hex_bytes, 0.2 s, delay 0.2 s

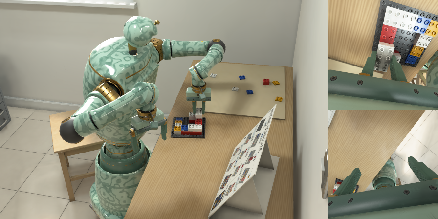R -97 911 1151, 1 100 0, -85 1 -53, 110. L 112 1069 1573, 1 100 0, -99 1 10, 31. Base. Camera 1144, -3 56 83, 100 5 0

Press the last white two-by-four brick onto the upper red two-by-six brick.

80080080080080080000080C7FD8197F1803800D24800800800
